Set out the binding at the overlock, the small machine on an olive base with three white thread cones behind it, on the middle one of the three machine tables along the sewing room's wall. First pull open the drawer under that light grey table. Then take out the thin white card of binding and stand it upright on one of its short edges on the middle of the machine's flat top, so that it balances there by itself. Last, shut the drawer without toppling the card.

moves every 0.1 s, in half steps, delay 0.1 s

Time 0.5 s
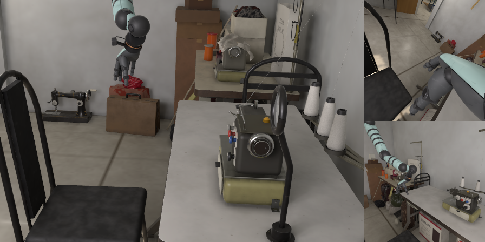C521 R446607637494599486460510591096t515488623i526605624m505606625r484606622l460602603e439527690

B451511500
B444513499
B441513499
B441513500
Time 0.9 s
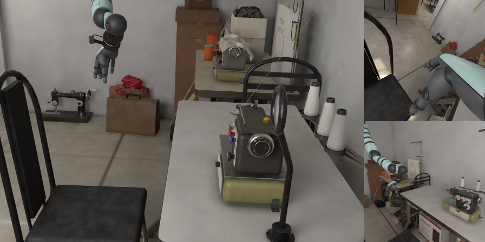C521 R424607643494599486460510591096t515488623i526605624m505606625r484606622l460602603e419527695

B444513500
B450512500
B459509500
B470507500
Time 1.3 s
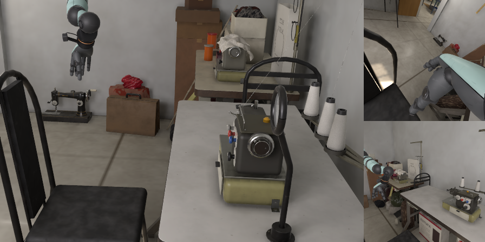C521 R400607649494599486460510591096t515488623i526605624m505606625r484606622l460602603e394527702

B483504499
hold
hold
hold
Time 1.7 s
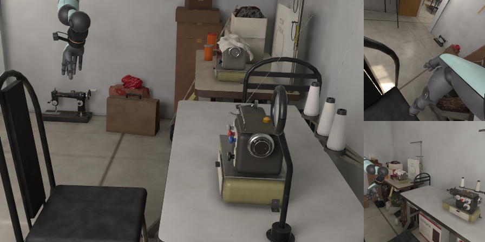C521 R393607651494599486460510591096t515488623i526605624m505606625r484606622l460602603e385527704

hold
hold
hold
R500504500
R500512500e500512500
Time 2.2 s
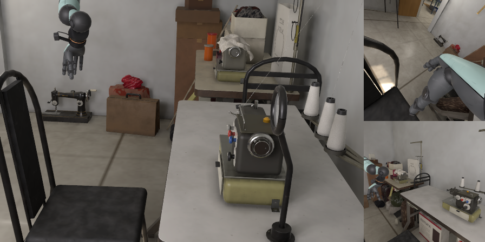C521 R394607651494599486460510591096t515488623i526605624m505606625r484606622l460602603e386527704

R500520500e500526503
R500532503e500534503
R501538499e500536497
R499546499e499534490
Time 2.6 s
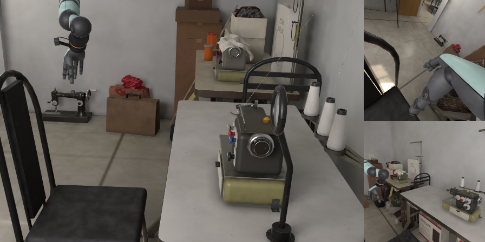C521 R394613651494599486460510591096t515488623i526605624m505606625r484606622l460602603e386532704

R499550499e498528483
R500546500e499534490
R501542499e499536493
R500540500e499542501
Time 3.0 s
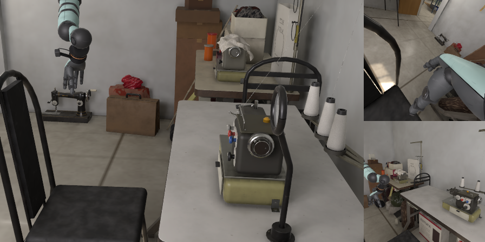C521 R394623651494599486460510591096t515488623i526605624m505606625r484606622l460602603e386539702

R499538499e500544506
R499542501e500540500
R500542500e500536494
R501540499e500538497
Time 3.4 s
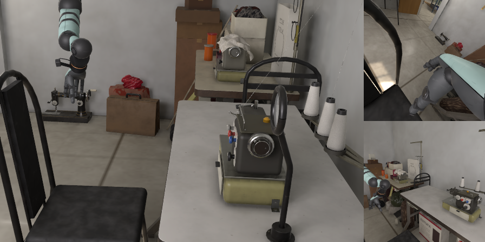C521 R394632651494599486460510591096t515488623i526605624m505606625r484606622l460602603e386548702

R500538500e501544504
R500540500e500542503
R500540500e500542503
R500540500e500540500
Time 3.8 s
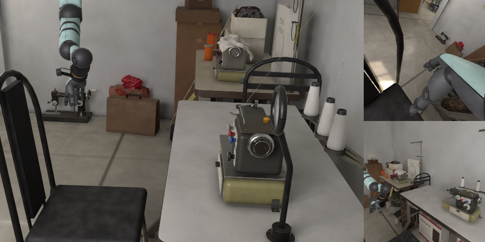C521 R394641651494599486460510591096t515488623i526605624m505606625r484606622l460602603e386557701

R500542500e500536494
R499542499e499538496
R499540499e500542503
R499540501e500544506
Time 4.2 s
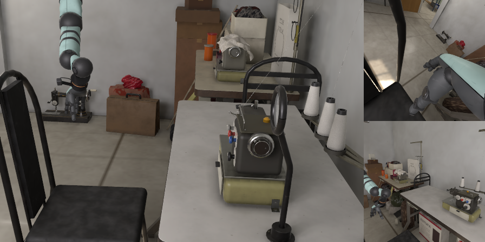C521 R394650651494599486460510591096t515488623i526605624m505606625r484606622l460602603e386565701

R501540501e500544503
R501540499e501542501
R501542499e500542500
R500542500e500544500
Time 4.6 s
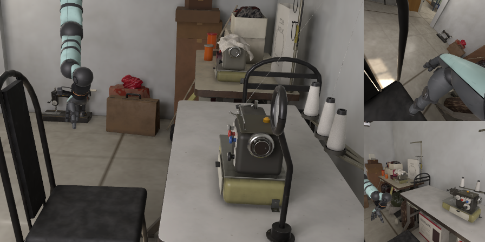C521 R394659651494599486460510591096t515488623i526605624m505606625r484606622l460602603e386575702

R500538500e500546508
R500530500e501552518
R500520500e500540514
R500512500e500518506
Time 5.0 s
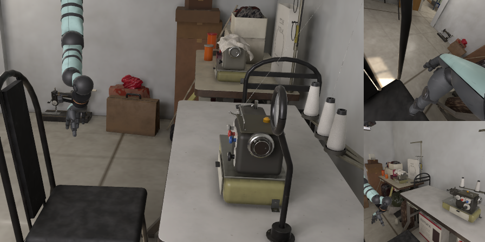C521 R394666651495599486460510591096t515488623i526605624m505606625r484606622l460602603e386585703

R500504500e500502500
hold
hold
hold
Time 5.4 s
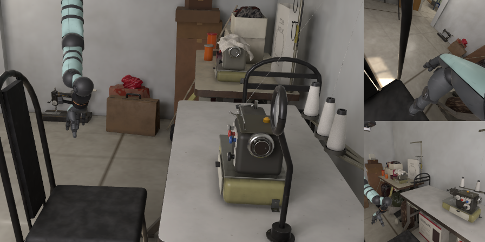C521 R394667651494599486460510591096t515488623i526605624m505606625r484606622l460602603e386588704

hold
Rm500499500
Rm500485500r501492501l500499501
Rm500453485r503462496l504480506
Rm500444465r505437470l511449498
Ri500499500m500457453r504446450l512438471
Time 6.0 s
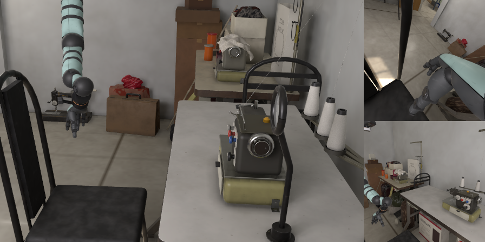C521 R394667651494599486460510591087t515488623i526605624m505574619r486582622l463591608e386588704

Rm500481463r502472454l508458452
Rr500494475l503484461
hold
Rr500500494l500500495
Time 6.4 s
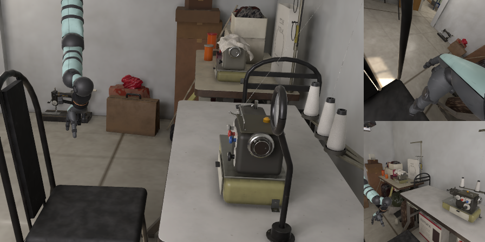C521 R394667651494599486460510591071t515488623i526604625m505543575r489539571l473537564e386588704

R506504497497500497500t500503501i499493501l500501497
R517510495495500494500t500507501i499489501
R534520490488504490500t500510501i499487501
R556532481476512484500t500511500i499489500
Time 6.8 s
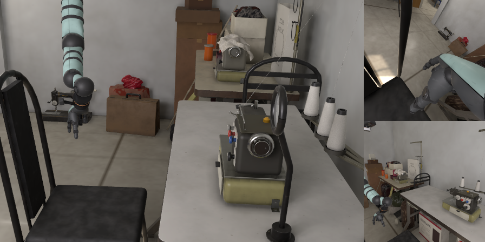C521 R396669650497599483461515591062t515493624i525596626m505543575r489540566l473537560e386588704

R572540477470524479500t500510500i499489500
R581540476465538478500t500510500i499489500
R578536481465554480500t500511500i499489500
R567530495474570486500t500512500i499489500
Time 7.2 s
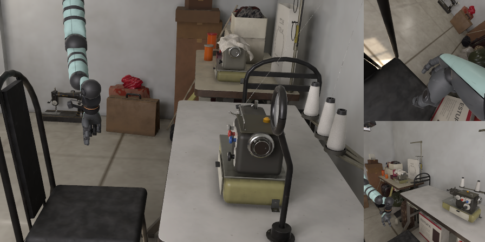C521 R413677644504592460486540591042t515505624i524582626m505543575r489540566l473537560e388589707

R552526512483578491500t500511500i499489500
R543524523490582493500t500510500i499489500
R537524534497584494500t500508500i500495500
R538522538500584494500t500508500i500495500
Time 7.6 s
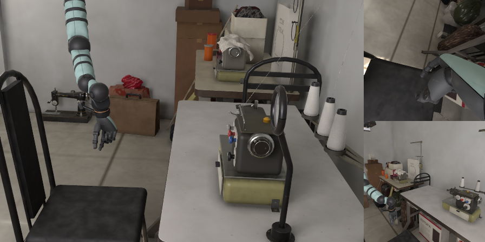C521 R423682647482587454540549577022t515518624i522568626m505543575r489540566l473537560e391592712

R541520538503584494500t500509500i500497500
R542522542506584492500t500505499i499491498m500500499r500501499l500500499
R545520540507582490500t500499500i500498500r500501500
R547518541509582489500t500501500
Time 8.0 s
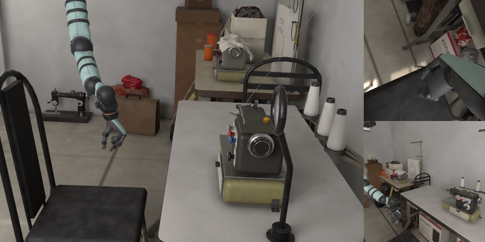C521 R431687656462589475581545539011t515527624i522562625m505543574r489540566l473537559e392593716

R548516543512582489500t500502500i500499500
R550516541513582488500t501514497i499488496m500500498r500500498l500500499
R553514539515582486500t500501500i500501500m500500501r500499500l500500501
R553512539516580485500t499500501m500500501l500500501
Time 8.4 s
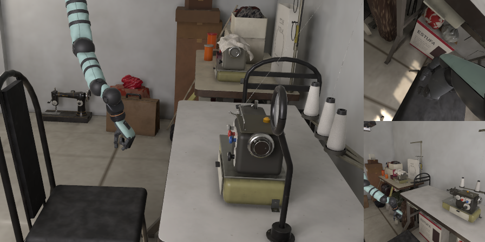C521 R443691666465593508592536486002t516532623i521556623m505543573r489541565l473537559e393595720

R554508534518580484500
R556506533522580482500
R554506531523578481500
R553504530525578480500
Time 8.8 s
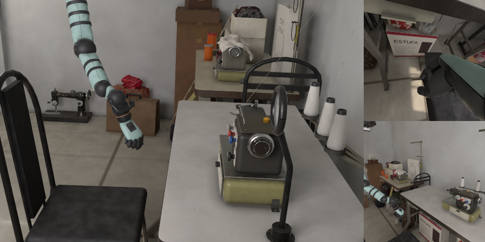C521 R456692675490593536573531439009t515529625i522564625m505543574r489540566l473537560e394597725

R550500527526578478500
R547498524529576478500
R546496520530576477500
R545496518533574477500
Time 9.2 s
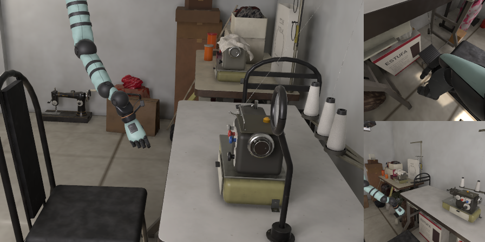C521 R468692681531582549535538414009t515529625i522564625m505543574r489540566l473537560e394598730

R539494518535572476500
R536492515536572474500
R531494515539572472500
R529492511541570473500
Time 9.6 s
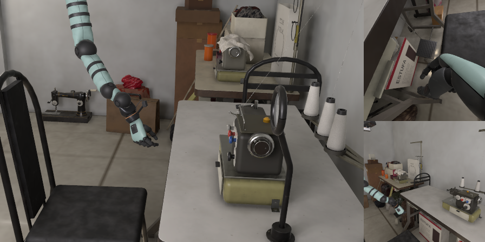C521 R479690684570559540496559419009t514529625i522564625m505543574r489540566l473537560e393600735

R524490511543566473500
R518492510543566470500
R514494512545564472500
R509494513546560470500
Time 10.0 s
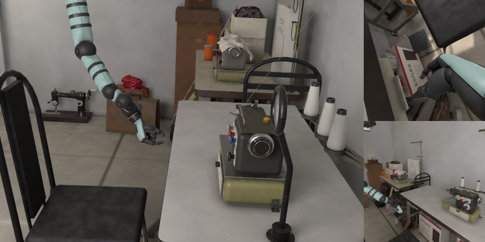C521 R484687686594532512478584450009t514529625i522564625m505543574r489540566l473537560e391601739

R508494512542554472500
R504496513535544476500
R502498511527532483500
R501498507519520488500
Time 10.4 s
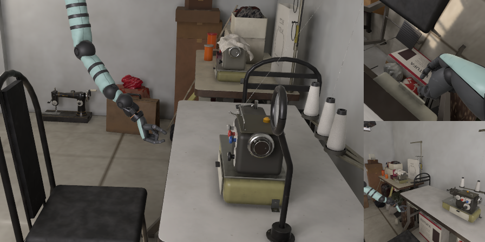C521 R486685687598514482484597484009t514529625i522564625m505543574r489540566l473537560e390602743

R503498503510510493500
hold
R500502500501500499500
hold
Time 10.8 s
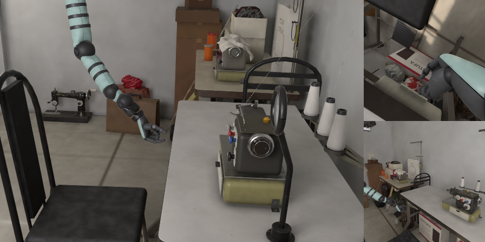C521 R487685688597511477487599492009t514529625i522564625m505543574r489540566l473537560e389602744

hold
R507498499
R516498499
R530498497
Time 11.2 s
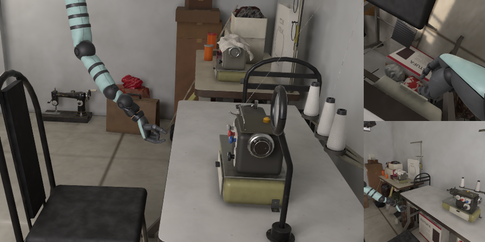C521 R487685688597510477488599492009t514529625i522564625m505543574r489540566l473537560e390602743

R538498497
R544498497500502500500
R541500497
R534500498
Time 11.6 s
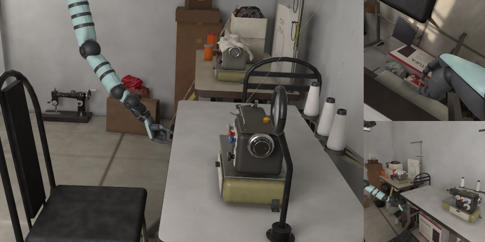C521 R496684687597510476488599492009t514529625i522564625m505543574r489540566l473537560e396600739

R527498499
R518500499
R510500499
R504500499
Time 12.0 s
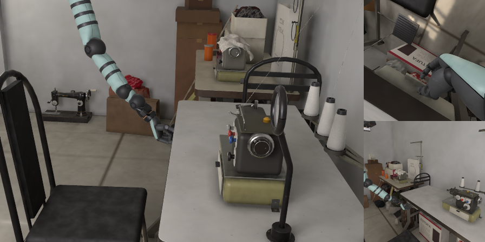C521 R501684686597510476488599492009t514529625i522564625m505543574r489540566l473537560e403598736

hold
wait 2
Rt501505500i500497500
Rt501506500i500496500
Rt500506500i499495500
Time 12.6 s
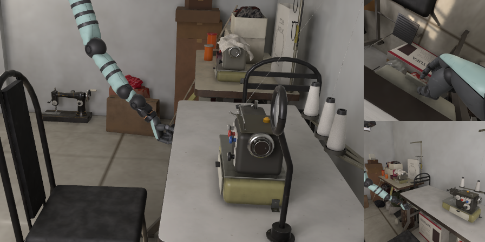C521 R501684686597510476488599493008t515530625i522563625m505543574r489540566l473537560e404597736

Rt500505500i500495500
Rt500505500i500495500
Rt500505500i499495500
Rt500500499i499495500
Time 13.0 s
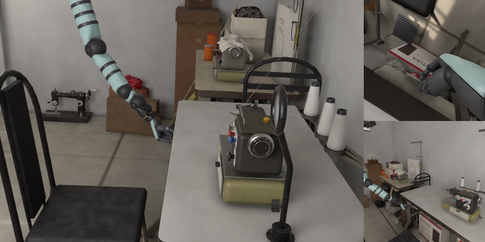C521 R501684686597510476488599493000t515536625i521557626m505543574r489540566l473537560e404597736

Rt500503499i500498499
Rt502515494i499488494m500500498r500501499l500500499
Rt503528489i498478488m500500497r500500497l500500497
Rt505534484i498471483m500500497
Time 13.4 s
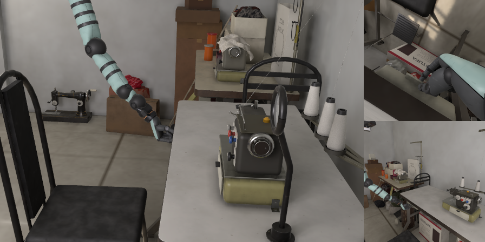C521 R501684686597510476488599493000t515537625i521555625m505543574r489540566l473537560e404597736

Rt504532484m500500497r500500497
Rm500500497r500500497l500500498
Rm500500497l500500498
R496502501i498471483m500500497r500500497l500500498
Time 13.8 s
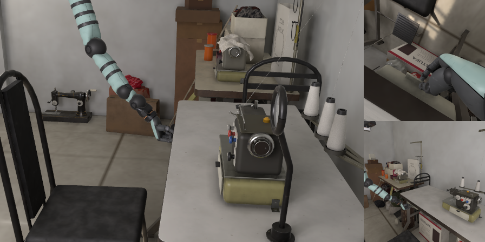C521 R502684686597510476488599493000t515539624i521554625m505543569r489540561l473537556e404597736

R487502501499500501500m500500497r500501497l500500498
R474502502
R460502502m500500497r500501498l500501498
R448502503
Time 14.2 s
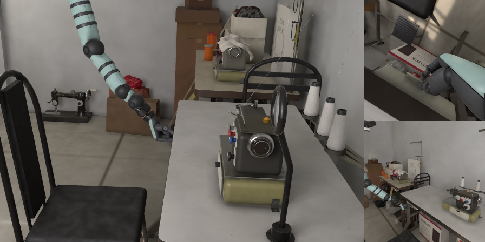C521 R499684686597510476488599493000t515540624i521555625m505543566r488541558l473537554e401598737

R435502504t505531485m500501498r500501498l500501498
R423502503
R418502503
R415502503m500501499r500501499l500501499
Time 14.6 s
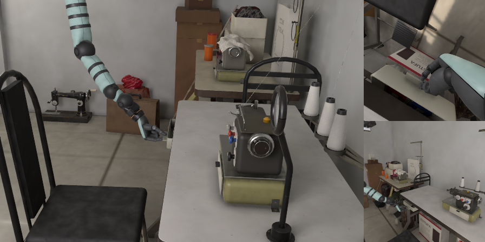C521 R485684687596511476487599493000t515539624i521555625m505544564r488542556l473539552e389602743

R412502503
R415502503
R421502503
R431502502
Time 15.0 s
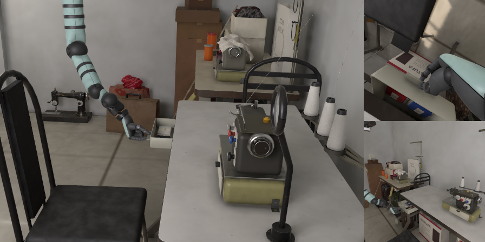C521 R467684688597511476487599493000t515539624i521554625m505545563r488543555l472539551e378604752

R443502501
R458502501
R469502502
R480502502
